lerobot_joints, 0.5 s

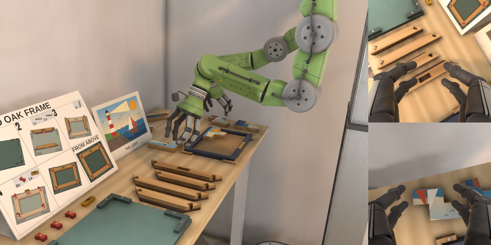R joints -2 1 42 35 120 104 -15, 488 -297 65, -11 -45 -88, -98 21 1, 89, tips 18 -53 147, 18 53 147, -18 52 147, -18 -52 147. L joints -5 -9 2 110 119 110 -64, 436 271 130, 24 40 -88, 86 -50 0, 49, tips 18 33 146, 18 -32 147, -18 -32 147, -18 32 147. Torso joints 848. Base. Camera -17 1226 570, 39 -86 -34, -91 -42 2
{"right_j1.pos": -1.9, "right_j2.pos": 1.0, "right_j3.pos": 42.0, "right_j4.pos": 34.9, "right_j5.pos": 120.4, "right_j6.pos": 104.4, "right_j7.pos": -15.0, "right_grip.pos": 71, "right_thumb_x.pos": 18.4, "right_thumb_y.pos": -52.8, "right_thumb_z.pos": 146.8, "right_index_x.pos": 18.4, "right_index_y.pos": 52.5, "right_index_z.pos": 147.0, "right_middle_x.pos": -18.4, "right_middle_y.pos": 52.2, "right_middle_z.pos": 146.8, "right_ring_x.pos": -18.4, "right_ring_y.pos": -52.3, "right_ring_z.pos": 146.7, "left_j1.pos": -5.3, "left_j2.pos": -8.7, "left_j3.pos": 2.0, "left_j4.pos": 110.2, "left_j5.pos": 119.2, "left_j6.pos": 110.4, "left_j7.pos": -63.8, "left_grip.pos": 39, "left_thumb_x.pos": 18.4, "left_thumb_y.pos": 32.9, "left_thumb_z.pos": 146.4, "left_index_x.pos": 18.4, "left_index_y.pos": -32.0, "left_index_z.pos": 146.6, "left_middle_x.pos": -18.4, "left_middle_y.pos": -32.0, "left_middle_z.pos": 146.6, "left_ring_x.pos": -18.4, "left_ring_y.pos": 32.0, "left_ring_z.pos": 146.5, "t1.pos": 847.5, "forward.pos": 0.0, "left.pos": 0.0, "turn_left.pos": 0.0}

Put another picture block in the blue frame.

{"right_j1.pos": -1.3, "right_j2.pos": 0.0, "right_j3.pos": 41.6, "right_j4.pos": 35.9, "right_j5.pos": 121.0, "right_j6.pos": 100.7, "right_j7.pos": -16.9, "right_grip.pos": 71, "right_thumb_x.pos": 18.4, "right_thumb_y.pos": -52.6, "right_thumb_z.pos": 146.9, "right_index_x.pos": 18.4, "right_index_y.pos": 52.9, "right_index_z.pos": 147.0, "right_middle_x.pos": -18.4, "right_middle_y.pos": 52.6, "right_middle_z.pos": 146.8, "right_ring_x.pos": -18.4, "right_ring_y.pos": -52.6, "right_ring_z.pos": 146.7, "left_j1.pos": -5.3, "left_j2.pos": -8.7, "left_j3.pos": 2.0, "left_j4.pos": 110.2, "left_j5.pos": 119.2, "left_j6.pos": 110.4, "left_j7.pos": -63.8, "left_grip.pos": 39, "left_thumb_x.pos": 18.4, "left_thumb_y.pos": 32.4, "left_thumb_z.pos": 146.1, "left_index_x.pos": 18.4, "left_index_y.pos": -32.3, "left_index_z.pos": 146.6, "left_middle_x.pos": -18.4, "left_middle_y.pos": -32.3, "left_middle_z.pos": 146.6, "left_ring_x.pos": -18.4, "left_ring_y.pos": 32.3, "left_ring_z.pos": 146.6, "t1.pos": 847.5, "forward.pos": 0.0, "left.pos": 0.0, "turn_left.pos": 0.0}
